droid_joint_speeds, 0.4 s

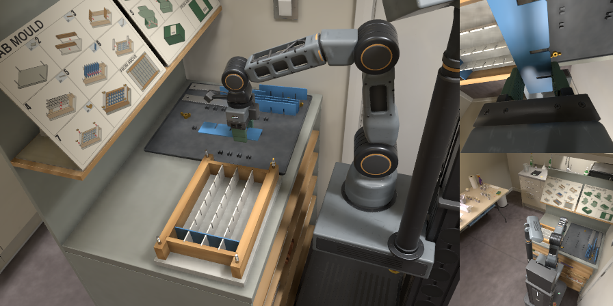R joints -10 0 110 0 70 7, 417 62 186, -1 0 -100, 5 -100 0, 49. Torso joints 439. Base. Camera 18 934 968, 34 -66 -67, -92 -37 -10

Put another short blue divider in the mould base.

[-0.25, 0.02, 0.43, 0.00, -0.47, 0.25, 0.58, 0.000, 0.000, 0.000, 0.000]
